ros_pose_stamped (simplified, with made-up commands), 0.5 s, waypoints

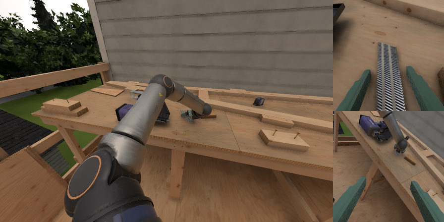R 394 -56 266, 11 90 -42, 94 4 33, 80. L 551 574 14, 21 77 -60, 97 -26 0, 64. Camera 86 78 427, 44 74 -50, 86 -51 0
right_pose: {position: {x: 0.3944, y: -0.0555, z: 0.2661}, orientation: {x: -0.516, y: -0.668, z: -0.460, w: 0.275}}
right_gripper: {position: 0.0800}
left_pose: {position: {x: 0.5514, y: 0.5744, z: 0.0142}, orientation: {x: -0.710, y: -0.544, z: -0.354, w: 0.271}}
left_gripper: {position: 0.0635}

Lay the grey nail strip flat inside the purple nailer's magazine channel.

left_pose: {position: {x: 0.5515, y: 0.5748, z: 0.0141}, orientation: {x: -0.711, y: -0.544, z: -0.354, w: 0.271}}
left_gripper: {position: 0.0295}
